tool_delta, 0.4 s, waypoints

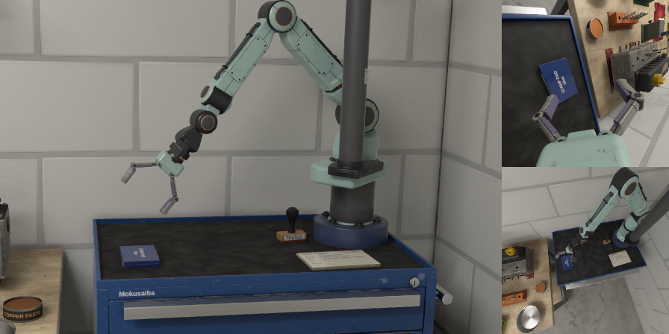R -210 394 1657, -59 76 -28, -75 -64 -17, 92. Camera 526, 1 19 98, 100 -3 0

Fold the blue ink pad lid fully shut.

done
